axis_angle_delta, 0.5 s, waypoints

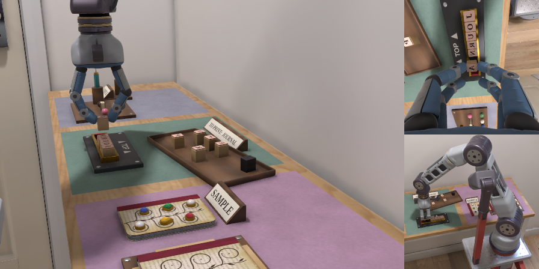R 581 395 64, 0 -1 -100, -100 8 0, 16, tips 18 -15 146, 18 17 145, -18 21 147, -18 -21 147. Camera 487 -463 288, 31 90 -30, 95 -33 -1

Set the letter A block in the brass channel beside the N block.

position: -0.4 0.3 -1.6; rotation: 0.00 0.00 1.00 4.0; gripper: 0.2; thumb: 0.0 0.6 -0.2; index: 0.0 -0.6 -0.2; middle: 0.0 -0.1 0.0; ring: 0.0 0.1 0.0
